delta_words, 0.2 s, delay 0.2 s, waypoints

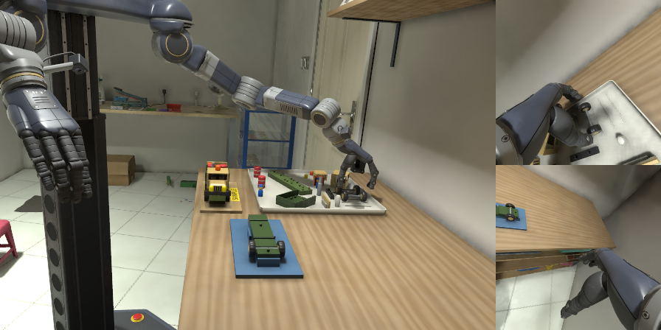R -269 185 519, 0 100 0, 80 0 -60, 96, tips 15 -12 123, 21 106 124, 4 106 125, -13 107 122, -28 104 102. L 346 327 1042, 0 100 0, -100 0 -10, 78, tips 15 -1 124, 24 -93 126, 6 -93 125, -10 -40 66, -22 -39 60. Base. Camera 387, 2 27 96, 100 -6 0

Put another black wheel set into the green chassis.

R right 0 tipaway 0 L left 1 down 13 near 1 tipaway 0 close 1t501499500i500500500m500500500r500500500l500500500 B500500500
